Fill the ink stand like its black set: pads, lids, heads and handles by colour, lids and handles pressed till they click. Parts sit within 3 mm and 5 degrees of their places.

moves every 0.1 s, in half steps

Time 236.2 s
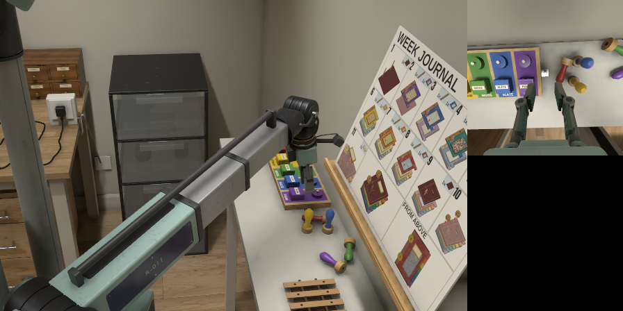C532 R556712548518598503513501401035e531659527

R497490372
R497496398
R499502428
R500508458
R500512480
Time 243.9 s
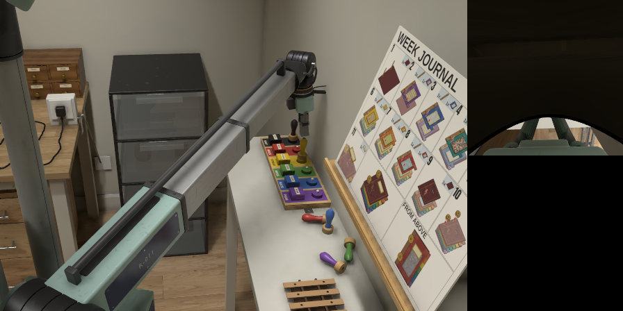C532 R560705608514599502513500401000e539652586

R500520500
R500520500
R500518500
R500514500
hold
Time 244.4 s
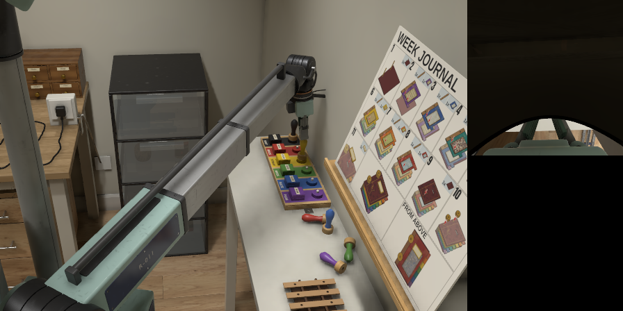C532 R560708608514599502513500401000e540655586

hold
R502510500
R502514500
R502518500
R502522500
R502524502
R502524502
R502524502
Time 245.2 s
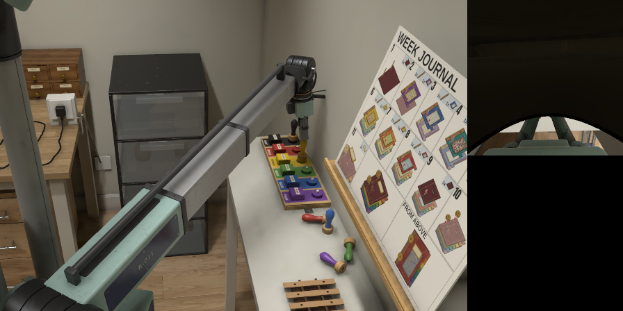C532 R560708608514599502513501401000e540655586

R502522500
R502518500
R502512500
R502508502
R500506502
R500504500
hold
